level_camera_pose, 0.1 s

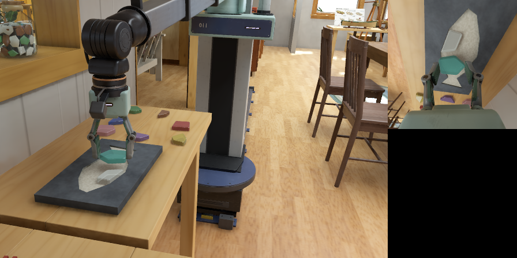R -156 304 639, 0 100 0, -100 0 -5, 55. Camera 357, 1 36 93, 100 -4 0
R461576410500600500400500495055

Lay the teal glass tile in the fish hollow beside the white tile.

R461577409500600500400500499042
